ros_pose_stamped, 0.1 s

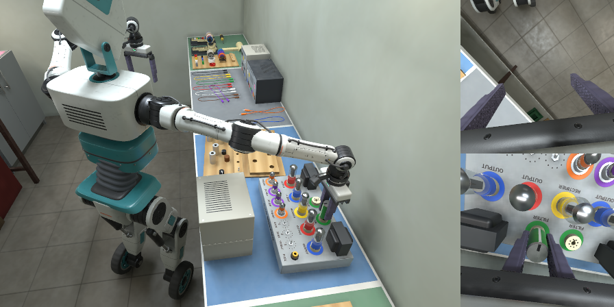R 89 -831 102, 1 0 -100, 83 56 1, 32. L 479 179 282, 0 0 -100, 0 100 0, 128. Base. Camera -626 -763 916, 71 29 -64, 38 -93 -1
right_pose: {position: {x: 0.0890, y: -0.8313, z: 0.1020}, orientation: {x: 0.472, y: 0.882, z: 0.001, w: 0.005}}
right_gripper: {position: 0.0320}
left_pose: {position: {x: 0.4793, y: 0.1787, z: 0.2824}, orientation: {x: 0.000, y: 1.000, z: -0.001, w: 0.001}}
left_gripper: {position: 0.1280}
base: {forward: 0.0000, left: 0.0000, turn_left: 0.000}

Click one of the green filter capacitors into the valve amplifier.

right_pose: {position: {x: 0.0896, y: -0.8312, z: 0.0858}, orientation: {x: 0.470, y: 0.883, z: 0.001, w: 0.001}}
right_gripper: {position: 0.0000}
left_pose: {position: {x: 0.4794, y: 0.1768, z: 0.2827}, orientation: {x: 0.000, y: 1.000, z: 0.000, w: 0.000}}
